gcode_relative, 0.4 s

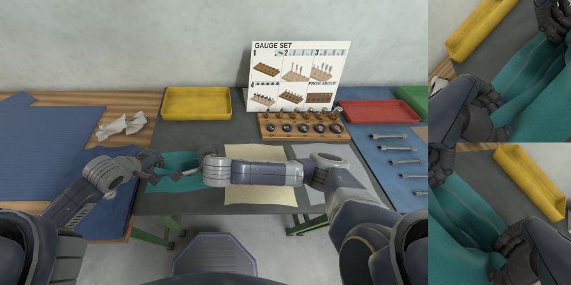R 387 35 16, 0 0 -100, 97 24 0, 28, tips 15 25 124, 21 68 125, 4 68 126, -13 68 122, -27 70 109. L 379 214 15, 1 -1 -100, -97 25 -1, 27, tips 15 -25 124, 21 -68 126, 4 -68 125, -13 -68 122, -27 -70 109. Base. Head 0 54. Camera 105 1 583, 58 0 -81, 0 -100 0

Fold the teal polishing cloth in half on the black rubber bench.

T1 G91 G1 X0.0 Y0.0 Z0.0 A0.0 B0.0 C0.0 S50.9
T1 M100 (thumb) 0.0 -8.1 0.0
T1 M100 (index) 0.0 8.0 0.1
T1 M100 (middle) 0.0 8.5 0.0
T1 M100 (ring) 0.0 7.5 0.0
T1 M100 (little) 0.0 7.0 0.1
T2 G91 G1 X0.0 Y0.0 Z0.0 A0.0 B0.0 C0.0 S51.2
T2 M100 (thumb) 0.0 8.9 0.0
T2 M100 (index) 0.0 -8.5 0.0
T2 M100 (middle) 0.0 -8.5 0.0
T2 M100 (ring) 0.0 -8.0 0.0
T2 M100 (little) -0.1 -7.4 0.1
